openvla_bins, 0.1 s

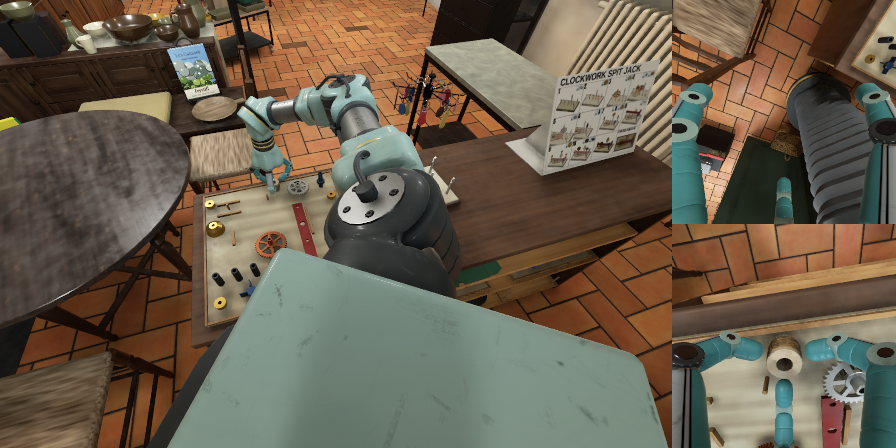R -199 -128 873, -1 60 80, 93 30 -22, 44, tips 0 -30 133, 26 15 133, -26 15 132. L -457 149 234, 0 60 80, 32 -76 57, 142, tips 0 82 147, 71 -41 147, -71 -41 147. Base. Head -71 53. Camera 653, 0 -60 -80

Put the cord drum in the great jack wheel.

128 130 130 128 128 128 79 128 128 128 128 128 128 128 128 128 128 128 128 128 128 128 255 128 128 128 128 128 128 128 128 128 128 128 128 128 128
